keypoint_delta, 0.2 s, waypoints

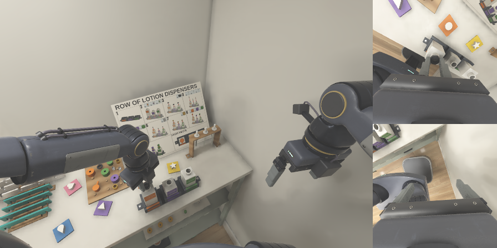R 261 385 214, 0 100 0, 99 0 17, 110. L -138 553 281, 0 100 0, 58 0 81, 23. Base. Camera 697, 0 69 72, 100 0 0

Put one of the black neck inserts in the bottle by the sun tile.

R499500501 L500507499494500493507501510 B500500500
